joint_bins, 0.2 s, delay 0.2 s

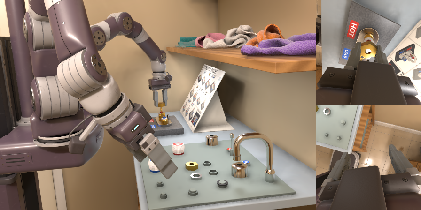R joints 68 2 23 124 51 46 -134, 276 -392 187, 50 23 -83, 43 -90 1, 94. L joints 43 30 29 72 0 49 60, 399 502 112, 0 -1 -100, 98 22 0, 35. Torso joints 715. Base. Camera 230 -970 423, 10 97 -21, 99 -12 -6

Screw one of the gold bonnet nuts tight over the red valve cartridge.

128 128 128 128 128 128 128 255 127 129 128 128 127 127 130 63 128 128 128 128
